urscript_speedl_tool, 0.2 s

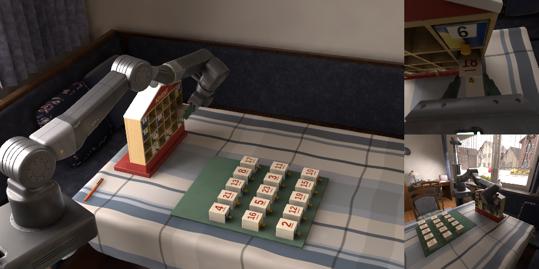R -96 1008 1832, -49 85 21, 41 0 91, 53. Base. Camera 1134, -2 52 85, 100 5 0

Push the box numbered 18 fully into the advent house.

speedl(in_tool([-0.034, 0.000, -0.021, -0.01, 0.20, -0.02]), a=5)
rq_move(133)
set_base([0.000, 0.000, 0.00])
